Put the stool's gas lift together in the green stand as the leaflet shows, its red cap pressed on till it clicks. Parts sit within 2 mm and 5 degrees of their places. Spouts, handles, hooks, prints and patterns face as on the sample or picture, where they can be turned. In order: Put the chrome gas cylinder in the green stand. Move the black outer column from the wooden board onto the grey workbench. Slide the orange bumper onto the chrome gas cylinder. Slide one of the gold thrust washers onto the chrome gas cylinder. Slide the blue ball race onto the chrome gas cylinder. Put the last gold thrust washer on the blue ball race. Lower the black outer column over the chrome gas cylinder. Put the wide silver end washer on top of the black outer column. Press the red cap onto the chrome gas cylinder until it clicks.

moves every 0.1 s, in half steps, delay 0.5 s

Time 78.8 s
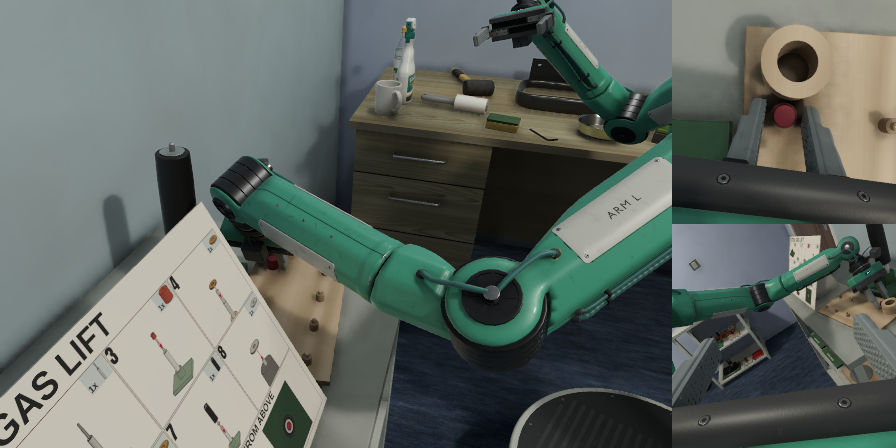C530 R585550522452507413418531548110e685604567 L480632446512587547597500476030e547589361

L502460500500498500500
L500438498500490500500
L498426496500482500500
L494430494500474500500
L492438492500468500500
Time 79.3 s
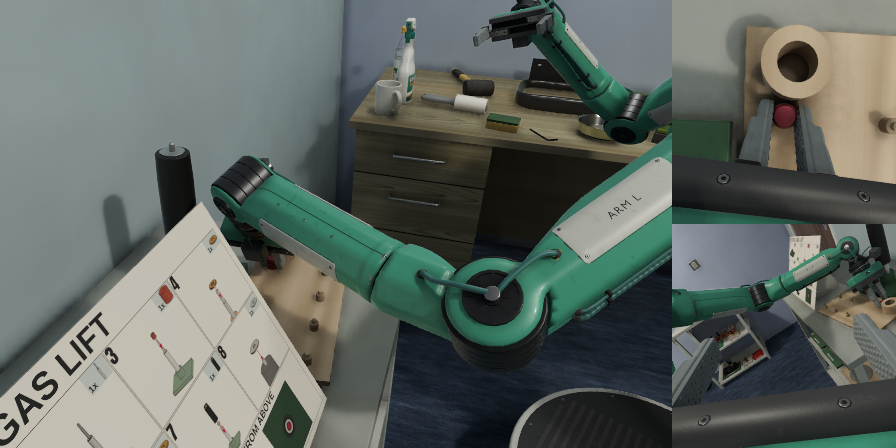C530 R585551522452507413418531548110e685604567 L480632446512587547597500476019e547589361

L490444490500464500500
L490444488500464500500
L490446488500464500500e500490490
L488444486502464500500
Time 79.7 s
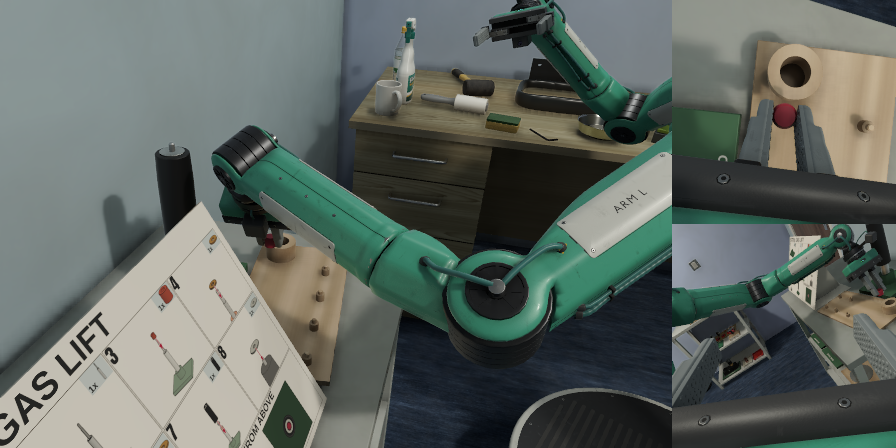C530 R585550522452507413418531548110e685604567 L479619445507588548599500485019e546585358

L488448486500464500500
L486448484500464500500
L484448482500464502500
L484448482500464502500
